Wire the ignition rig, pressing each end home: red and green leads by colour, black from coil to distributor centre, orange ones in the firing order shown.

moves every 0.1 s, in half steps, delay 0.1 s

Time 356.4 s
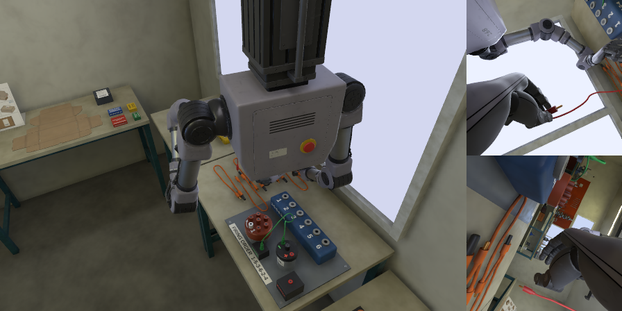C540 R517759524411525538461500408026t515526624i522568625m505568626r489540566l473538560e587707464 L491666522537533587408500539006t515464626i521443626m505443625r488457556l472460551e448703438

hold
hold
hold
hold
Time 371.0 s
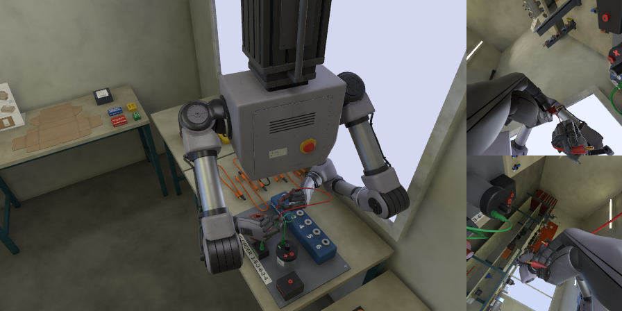C540 R535723444402516490510501401006t515536624i521559626m505555625r488543556l472540551e608681409 L530722423585496552449511585006t515464626i521443626m505444625r488457556l472460551e487671363

R522552432499490492500 L522588432499514502500
R520562440499492489500 L518592439497514503500
R518572445502492486500t501511497m500496498 L514596446498514506500
R515572455502494486500t501512496i499493498m500495498 L512590452497512510500
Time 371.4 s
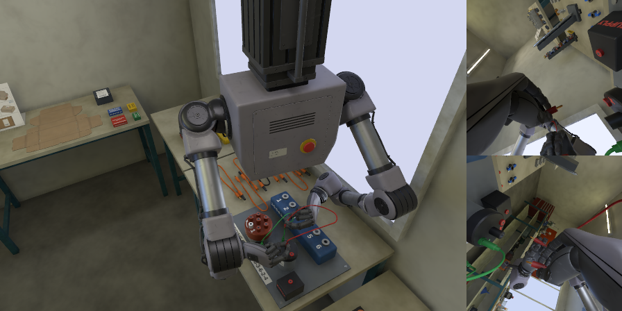C540 R540732429404521483517499401006t515536625i521558625m505555625r488543556l472540551e609676404 L535740408589496545456512589006t515464626i521443626m505444625r488457556l472460551e486676367

R513568464503494487500 L508580462498512511500
R511558472502496489500 L506568468497512510500
R508546481502496491500t502512496m500494497 L503556479497510510500
R506534487501498493500 L502540486498506509500
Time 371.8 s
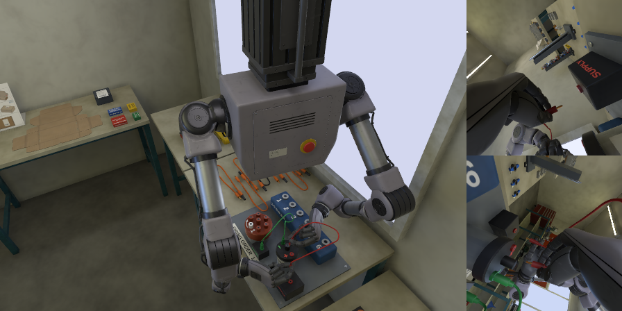C540 R543745422406529480520499402005t514536624i521559626m505555625r488543556l472540551e607677404 L537755400592501538462511592006t515464626i521443626m505444625r488457556l472460551e485684374

R504518493501498496500t501509497i500494498m500496498 L502522491
L501508496500502503500
R500500500
hold
